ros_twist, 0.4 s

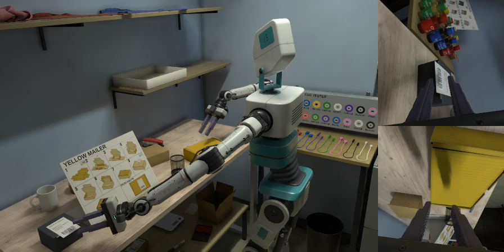R 475 -37 142, 21 67 -71, -95 31 0, 44. L 477 881 90, 79 56 -27, 31 2 95, 31. Base. Camera -466 1491 850, 53 -77 -35, -84 -55 -5

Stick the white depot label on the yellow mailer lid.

right_twist: {linear: {x: -0.002, y: -0.001, z: 0.002}, angular: {x: 0.00, y: 0.00, z: 0.00}}
right_gripper: {position: 0.000}
left_twist: {linear: {x: 0.030, y: 0.022, z: -0.010}, angular: {x: -0.01, y: 0.02, z: 0.02}}
left_gripper: {position: 0.031}
cmd_vel: {linear: {x: 0.000, y: 0.000}, angular: {z: 0.000}}
